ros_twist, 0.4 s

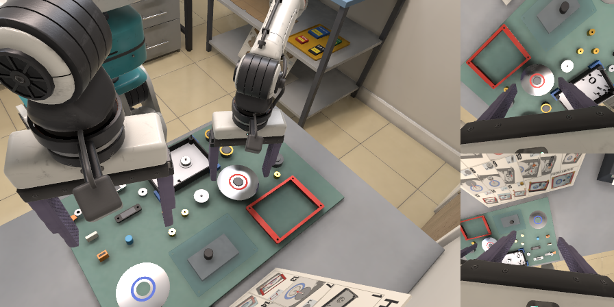R 557 -178 246, 0 0 -100, -43 -90 0, 105. L 508 101 61, 0 1 -100, -55 -84 0, 105. Base. Camera 767 -222 634, -42 46 -78, 66 75 9

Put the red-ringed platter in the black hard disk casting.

right_twist: {linear: {x: 0.000, y: 0.000, z: 0.000}, angular: {x: 0.00, y: 0.00, z: 0.00}}
right_gripper: {position: 0.105}
left_twist: {linear: {x: 0.000, y: -0.003, z: -0.009}, angular: {x: 0.00, y: 0.00, z: 0.00}}
left_gripper: {position: 0.105}
cmd_vel: {linear: {x: 0.000, y: 0.000}, angular: {z: 0.000}}
